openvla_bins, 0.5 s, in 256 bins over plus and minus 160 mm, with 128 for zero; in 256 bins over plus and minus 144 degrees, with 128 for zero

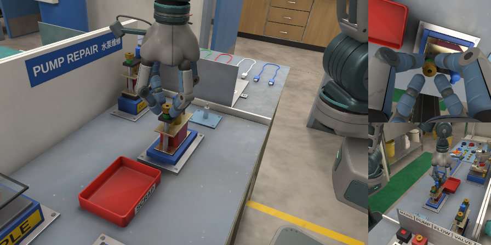R -33 -38 550, -7 84 54, 80 -27 53, 28, tips 0 -23 157, 24 0 158, 0 23 158, -23 0 158. Camera 408, 7 -84 -54

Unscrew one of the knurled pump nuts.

128 128 128 128 128 128 26 128 133 128 122 128 128 128 124 128 133 128 128
